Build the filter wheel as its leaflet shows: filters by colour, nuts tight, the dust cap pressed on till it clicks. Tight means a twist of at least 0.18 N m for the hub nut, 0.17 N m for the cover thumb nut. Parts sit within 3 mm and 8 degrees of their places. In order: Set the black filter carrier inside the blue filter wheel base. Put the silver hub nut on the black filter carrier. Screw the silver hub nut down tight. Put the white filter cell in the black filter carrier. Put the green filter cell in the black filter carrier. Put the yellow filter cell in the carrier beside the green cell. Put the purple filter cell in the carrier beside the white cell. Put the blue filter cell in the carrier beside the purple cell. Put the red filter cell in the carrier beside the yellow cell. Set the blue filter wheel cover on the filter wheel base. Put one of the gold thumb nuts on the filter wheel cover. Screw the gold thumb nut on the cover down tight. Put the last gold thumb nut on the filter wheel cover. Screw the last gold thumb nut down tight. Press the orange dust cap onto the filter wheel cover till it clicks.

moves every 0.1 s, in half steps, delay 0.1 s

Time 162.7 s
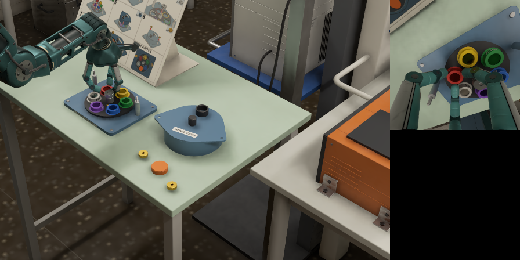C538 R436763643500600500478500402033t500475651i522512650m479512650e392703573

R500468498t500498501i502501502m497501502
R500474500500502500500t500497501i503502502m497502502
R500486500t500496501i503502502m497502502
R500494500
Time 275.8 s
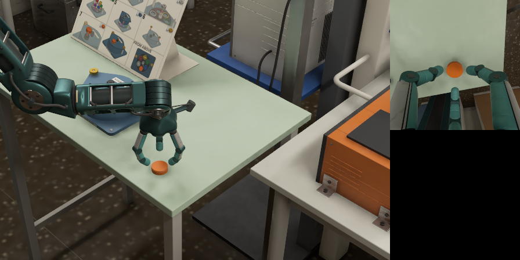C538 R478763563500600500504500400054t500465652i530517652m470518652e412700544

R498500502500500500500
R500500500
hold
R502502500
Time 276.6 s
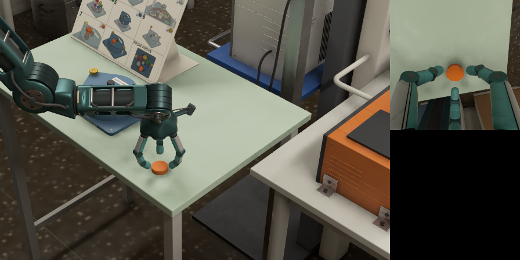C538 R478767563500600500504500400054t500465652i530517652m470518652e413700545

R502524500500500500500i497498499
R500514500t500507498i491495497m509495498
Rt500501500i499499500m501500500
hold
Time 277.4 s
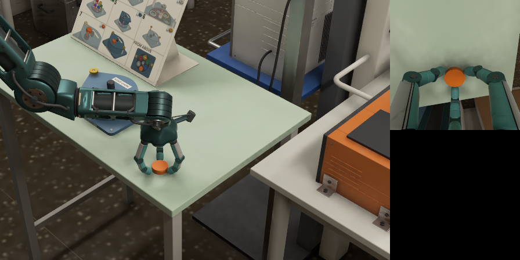C538 R478770563500600500504500400044t500470653i526515652m473515652e414699545

Rt500505500i496498500m504498500
Rt500501500i496498500m504498500
Rt500508497i491495496m509495496
Rt500515493i482490491m518490491
Rt500518492i479488489m521488489
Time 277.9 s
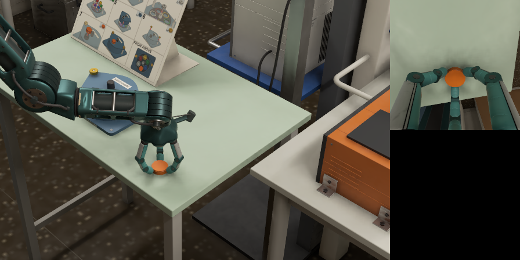C538 R478770563500600500504500400037t500474652i523513652m476514652e414699545

Rt500516493i482489491m519489491
Rt500515494
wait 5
R500502500
hold
R500500500
hold
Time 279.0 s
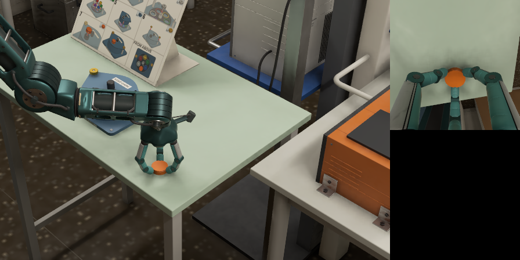C538 R478771563500600500504500400036t500474652i523513652m476514652e414699545

R500488500
R498470502501500496500
R492456508505500489500
R479456522509500479500
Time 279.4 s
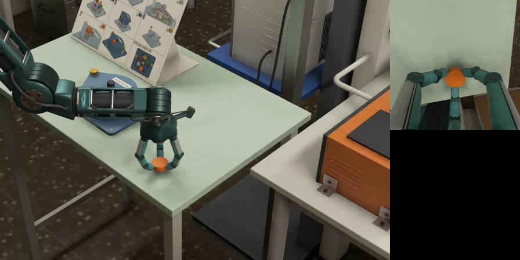C538 R477765564504600501504501400036t500474652i523513652m476514652e410701544

R465464535512500472500
R454478551516500467500
R447484562518500465500
R439484570520500466500
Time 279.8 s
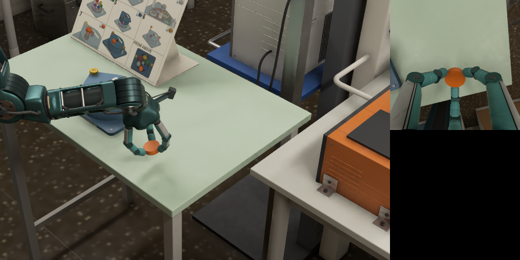C538 R470759574526596512505511401036t500474652i523513652m476514652e390709545

R436476576521498470500
R433470581520498476500
R432468583517498487500
R432472585510498500500
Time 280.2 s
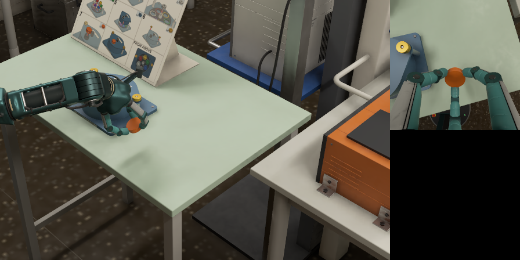C538 R456753591541588524509522403036t500474652i523513652m476514652e370711544

R433474587503498513500
R433474587495498523500
R440472583487498532500
R446470578480498534500
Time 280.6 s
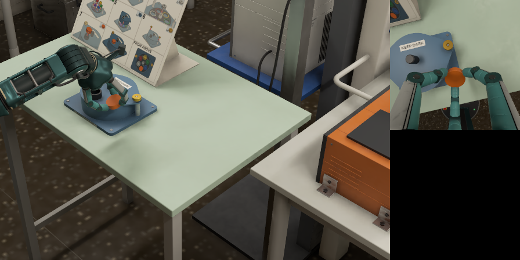C538 R442748609528594521507520402036t500474652i523513652m476514652e372711545

R452470569478500534500
R456476560476500532500
R467494548479500528500
R479518530483500523500
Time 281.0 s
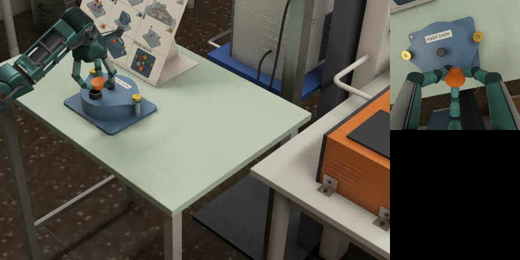C538 R432744621507600505504505400036t500474652i523513652m476514652e384709557

R488528516489500514500
R497524505
R500516500500500502500
hold
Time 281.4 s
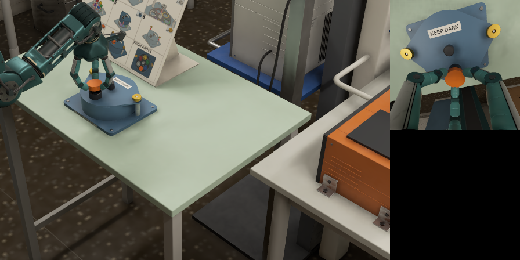C538 R431749623500600500504500400036t500474652i523513652m476514652e387708560

hold
hold
R498512500
R497522497
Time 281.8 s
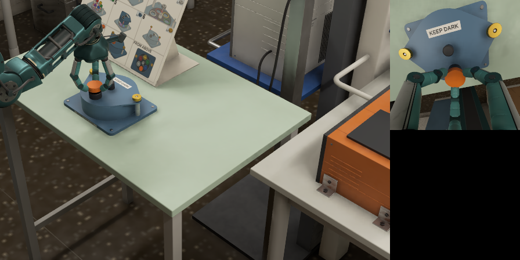C538 R431750623500600500504500400036t500474652i523513652m476514652e386708560

R497524497
R498518498
R500516500
R498512500
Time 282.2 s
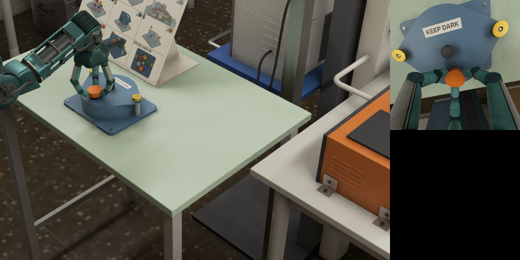C538 R431754623500600500504500400036t500474652i522513652m476514652e386708559

R498510500
R498512498
R498514500500500500500m518488491
R498516500m518488491
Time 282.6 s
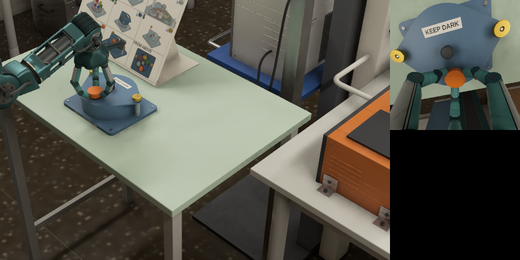C538 R431754623501600501504501400036t500474652i522513651m476514651e385708559

R498516500m518488491
R498514498t500516493m519488491
R498510498i481489491m519487491
R498506500m519487491
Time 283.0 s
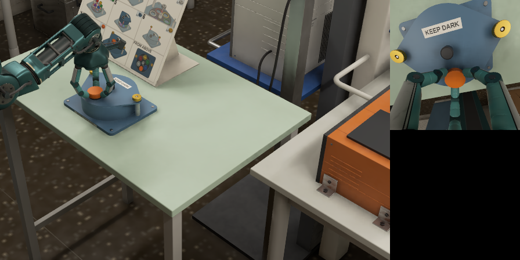C538 R431754623501600501504501400036t500474652i522513651m477514651e385708559

R498504500t500517493m520487490
Ri480488490m520487490
Rm520487490
Rm520487490
Rm520487490
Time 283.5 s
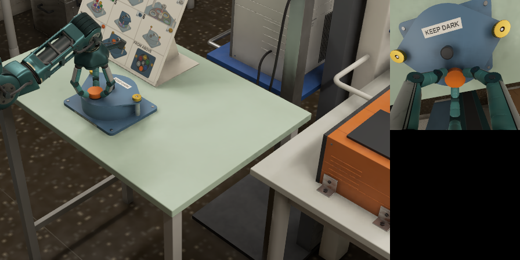C538 R431754623501600501504501400036t500474652i522513651m477514651e385708559

R498502498m520487490
R498498498m520487490
R498496500m520487490
R498496500i481489490m519487490
Rm519487490
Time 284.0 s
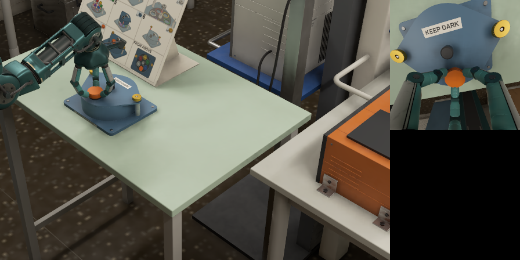C538 R431754623500600500504500400036t500474652i522513651m477514651e385708559

Rm519487490
Rm519487491
Rm519487491
R498496498m519487490
Ri481489491m519487490
Rt500513495i486491493m514490493
R498498500t500504498i495497498m505496498
R500498500t500499500i501500500m499500500
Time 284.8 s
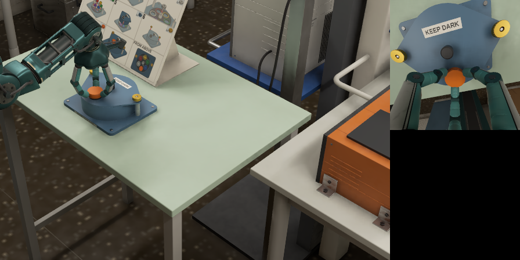C538 R431754623500600500504500400037t500474652i523513652m476514652e385708559

Rt500499500
Rt500499500i501501500m499501500
Rt500498500i502501500m498501500
Rt500494500i505503500m495503500
R500500500t500494500i505503500m495503500
Rm497502500
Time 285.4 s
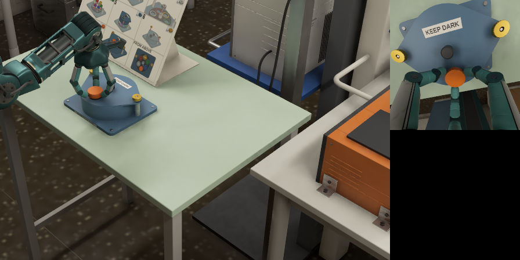C538 R431754623500600500504500400047t500468652i527516652m472516652e385708559

Rt500498500
R500498500
R500480500
R500462498500500498500t500497500i503502500m497502500
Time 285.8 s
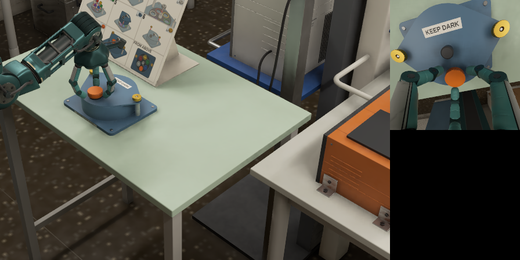C538 R430753623500600500504500400053t500465652i530517652m470517652e386708559

R508448490504500491500t500491500i508505500m492504500
R516446475508502483500t500486500i512507500m488507500
R528458457512506476500t500483500i515509500m485509500
R539470445513508470500t500485500i514508500m486508500
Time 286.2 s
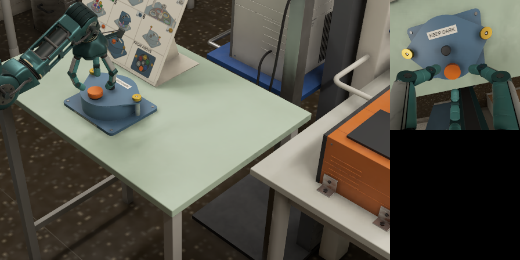C538 R433743620509599505503504400073t500454652i539522652m461522652e383709555

R545472438514508466500
R547466437516506465500i505503500
R547464437516506465500
R549462437516508467500
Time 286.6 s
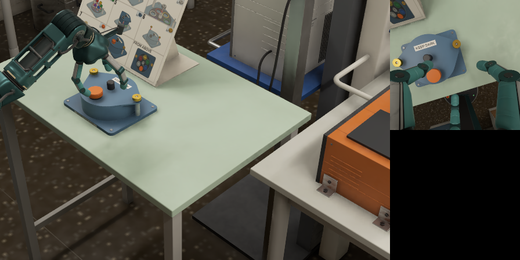C538 R443736607533593515500516401099t500442652i550529652m450529652e373711545

R549464437516508467500
R549468435518506465500
R547470435518506465500
R547470439518506467500
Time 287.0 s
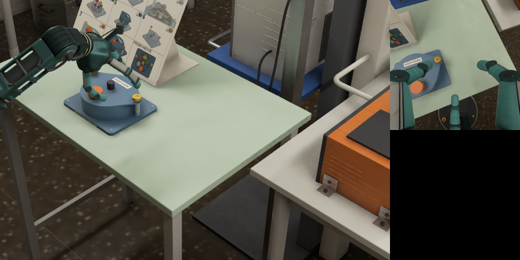C538 R454728594555580524501528404099t500442652i550529652m450529652e364711541

R541472448514506472500
R532478460511504478500
R520486474507502485500
R511494486504502493500
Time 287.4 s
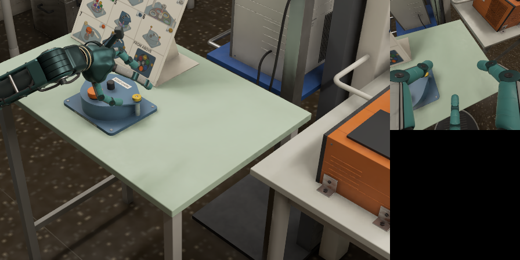C538 R462722584569566530504538407099t500442652i550529652m450529652e360710542

R505498495501502496500
hold
hold
hold
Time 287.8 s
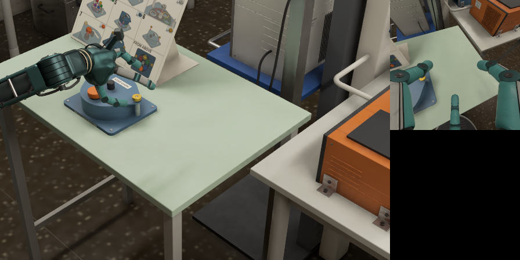C538 R463722583571564530504539408099t500442652i550529652m450529652e360710543

hold
hold
hold
hold
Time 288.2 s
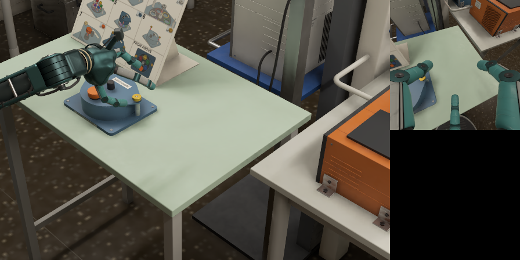C538 R463722583571564530504538408099t500442652i550529652m450529652e360710543

hold
hold
hold
hold
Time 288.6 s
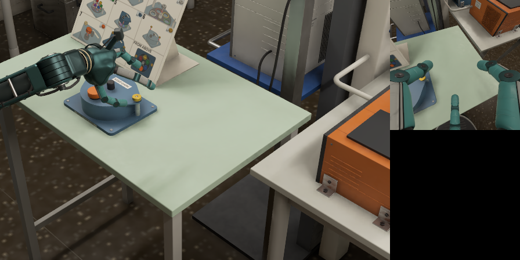C538 R463722583571564530504538408099t500442652i550529652m450529652e360710543

done
